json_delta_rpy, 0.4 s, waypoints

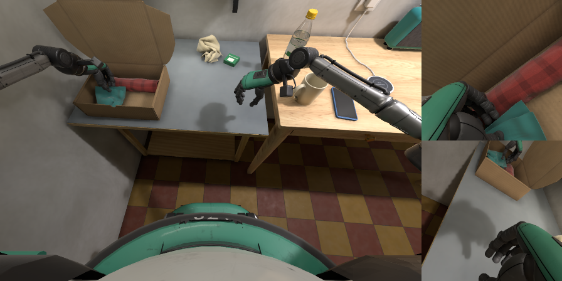R 523 -131 80, 1 1 -100, 34 94 1, 24, tips 15 27 124, 21 67 125, 4 66 125, -13 67 122, -28 69 110. L 630 419 51, -5 1 -100, -100 6 5, 17, tips 15 -31 125, 21 -63 126, 4 -62 125, -13 -63 121, -27 -65 109. Base. Head 0 55. Camera 129 0 541, 45 0 -89, 0 -100 0

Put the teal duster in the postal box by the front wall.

{"right": {"position": {"x": 0.1, "y": -0.2, "z": -0.1}, "grip": 0.26, "thumb": {"thumb_x": -0.1, "thumb_y": -0.5, "thumb_z": -0.1}, "index": {"index_x": -0.2, "index_y": 0.5, "index_z": -0.6}, "middle": {"middle_x": 0.0, "middle_y": -0.3, "middle_z": 0.0}, "ring": {"ring_x": 0.2, "ring_y": 0.3, "ring_z": 0.8}, "little": {"little_x": 0.1, "little_y": 0.1, "little_z": 0.0}}, "left": {"position": {"x": 25.0, "y": -2.3, "z": 23.7}, "rotation": {"roll": -1.0, "pitch": -13.0, "yaw": -0.3}, "thumb": {"thumb_x": 0.0, "thumb_y": -0.1, "thumb_z": 0.0}, "index": {"index_x": 0.2, "index_y": -0.7, "index_z": -0.2}, "middle": {"middle_x": 0.0, "middle_y": 0.1, "middle_z": 0.0}, "ring": {"ring_x": 0.0, "ring_y": -0.1, "ring_z": 0.0}}}
